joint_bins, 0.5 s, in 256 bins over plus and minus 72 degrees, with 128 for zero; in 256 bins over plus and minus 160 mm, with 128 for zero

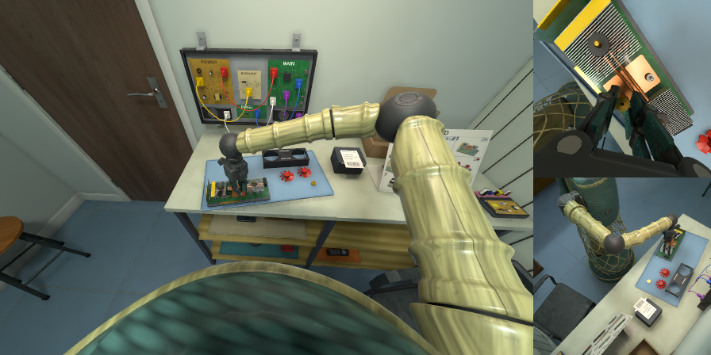R joints 101 0 71 99 -82 -70 -142, 568 270 71, -1 0 -100, 85 -52 0, 21. Torso joints 715. Camera 126 21 679, 65 18 -74, 27 -96 0

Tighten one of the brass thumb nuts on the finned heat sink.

132 127 124 128 132 132 217 41 128
